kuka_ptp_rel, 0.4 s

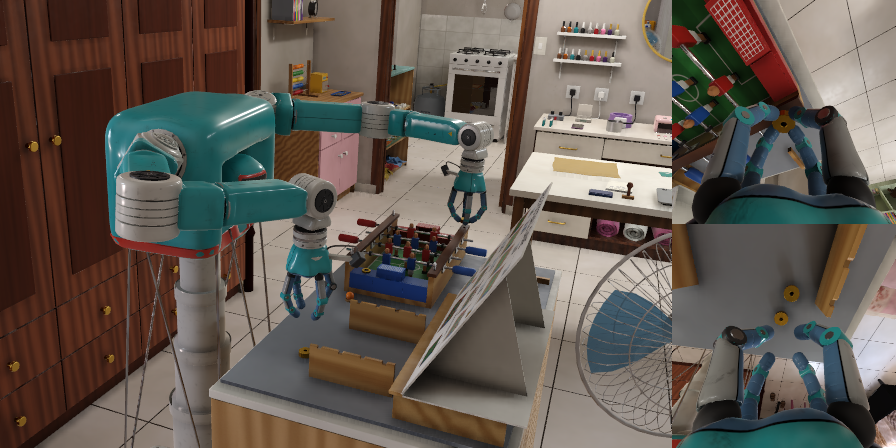R joints 63 80 -62 123 -89 84 10, 376 -328 112, 0 0 -100, -68 -73 0, 34, tips 0 -24 124, 24 0 123, 0 24 123, -24 0 123. L joints 80 42 -67 53 -92 91 124, 603 290 117, -1 -2 -100, -14 99 -1, 19, tips 0 16 123, 16 0 123, 0 -16 123, -16 0 122. Torso joints 487. Base. Camera 701 -1417 675, -23 91 -33, 96 26 4

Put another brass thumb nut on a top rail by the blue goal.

R: PTP_REL {A1 -5.44, A2 -3.51, A3 -3.35, A4 -2.02, A5 -7.38, A6 -4.36, A7 -1.91}
L: GRIP(4.1)
